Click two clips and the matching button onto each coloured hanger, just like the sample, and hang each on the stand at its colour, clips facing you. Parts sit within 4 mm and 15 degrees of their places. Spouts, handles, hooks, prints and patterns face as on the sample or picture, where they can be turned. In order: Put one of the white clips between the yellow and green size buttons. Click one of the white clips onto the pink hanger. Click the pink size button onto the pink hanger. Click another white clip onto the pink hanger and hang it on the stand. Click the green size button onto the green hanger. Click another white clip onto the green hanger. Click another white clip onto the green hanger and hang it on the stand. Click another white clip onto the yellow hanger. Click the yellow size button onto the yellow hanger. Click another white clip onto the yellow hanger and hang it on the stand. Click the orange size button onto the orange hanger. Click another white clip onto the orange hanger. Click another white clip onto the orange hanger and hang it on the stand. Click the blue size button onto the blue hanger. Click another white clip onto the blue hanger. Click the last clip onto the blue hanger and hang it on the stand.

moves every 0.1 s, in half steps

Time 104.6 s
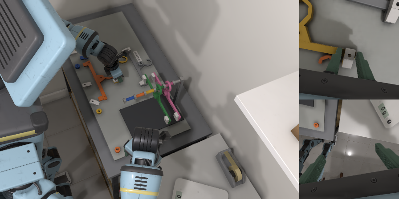C560 R519751330500600501577501436110e505719258 L491818464522597511543500410032e409748487

L499468494499498502510
L488456471494484501500
L474454442488466504500
L461474411484446506500
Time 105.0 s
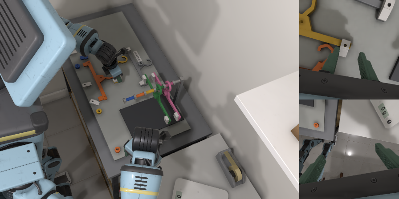C560 R519751330500600501577501436110e505719258 L488809458520598509554497416042e409747487

L452498388482432509500e520534475
L446512377482426512500e523544462
L447512378484424513500e523550455
L452510386487428513500
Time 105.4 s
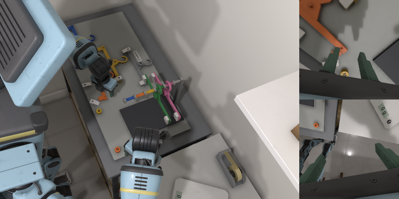C560 R519751330500600501577500436110e505718258 L478810433508600505589495455042e414756480

L454512397488436511500
L467506427493452507500
L480504455496470507500
L490502479498486503500
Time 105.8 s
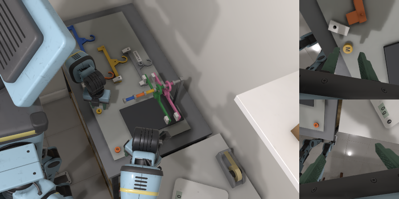C560 R519751330500600501577501436110e505718258 L470811416501600501600499490042e416765471

L497502493
hold
hold
L501508503
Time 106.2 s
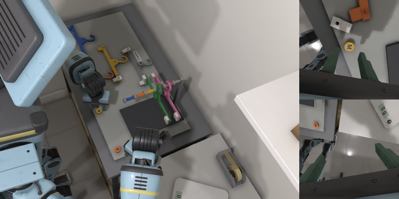C560 R519751330500600501577501436110e505718258 L470811416500600500600500492042e416765470

L499520504
L499532504
L501538506
L499534504
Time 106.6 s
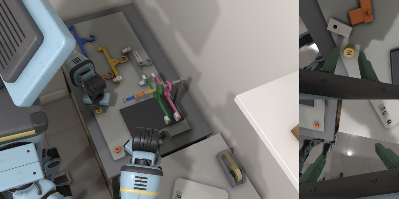C560 R519751330500600501577501436110e505718258 L470817416500600500600500492042e415767470

L499524502
L500512500
L500504500
hold
L500500500500500500460
